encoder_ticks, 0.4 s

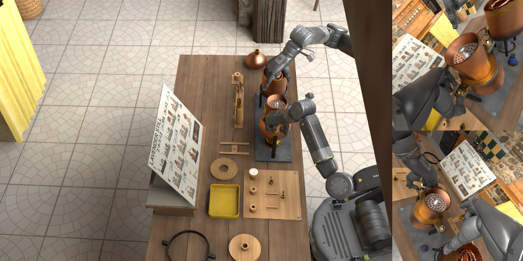R joints 59 67 -31 117 76 -85 21, 448 -303 285, 0 0 -100, 94 34 0, 72, tips 15 -12 123, 15 106 124, 7 43 74, -10 41 66, -21 39 60. L joints 65 0 -58 91 38 -87 30, 478 -132 188, 0 0 -100, -77 64 0, 16, tips 17 -25 107, 17 -69 107, 7 -43 74, -10 -40 66, -22 -40 59. Torso joints 276. Base. Camera 830 1100 1636, -1 -66 -75, -99 8 -5
2723,2806,1690,3384,2914,1080,2287,72,15,-12,123,15,106,124,7,43,74,-10,41,66,-21,39,60,2783,2044,1390,3086,2476,1056,2391,16,17,-25,107,17,-69,107,7,-43,74,-10,-40,66,-22,-40,59,276,0,0,2048

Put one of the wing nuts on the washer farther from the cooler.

2723,2806,1690,3384,2914,1080,2287,54,15,2,125,15,94,125,7,44,73,-10,41,66,-21,39,60,2799,2045,1404,3094,2487,1032,2396,17,16,-24,107,17,-69,107,7,-44,73,-10,-40,65,-21,-40,59,276,0,0,2048
